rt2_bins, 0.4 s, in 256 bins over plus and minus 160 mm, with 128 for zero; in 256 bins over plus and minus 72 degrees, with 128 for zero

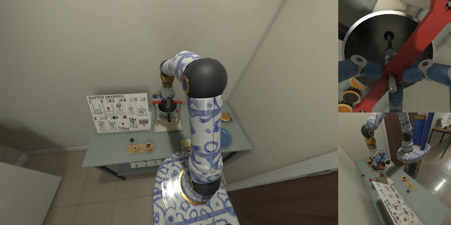R 524 37 270, 8 -1 -100, 99 -7 8, 23, tips 0 -23 131, 14 11 130, -14 10 131. Base. Camera 13 136 806, 61 -13 -78, -21 -98 0

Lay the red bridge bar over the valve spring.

0 128 128 127 128 128 128 241 128 124 130 128 132 129 129 132 129 128 128 128
